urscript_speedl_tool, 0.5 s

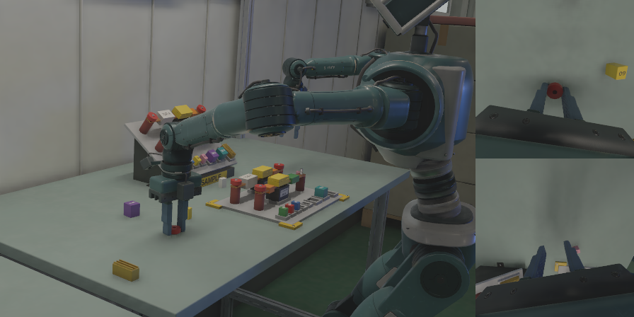R 187 353 1815, 0 100 0, 97 0 -26, 36. L -111 466 1217, 0 100 0, 73 0 69, 28. Base. Camera 480, 2 24 97, 100 -7 0

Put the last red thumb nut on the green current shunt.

speedl(in_tool([0.000, 0.000, 0.000, 0.00, 0.00, 0.00]), a=5) # right
rq_move(172) # right
speedl(in_tool([0.004, 0.023, -0.065, 0.00, 0.00, -0.08]), a=5) # left
rq_move(254) # left
set_base([0.000, 0.000, 0.000])
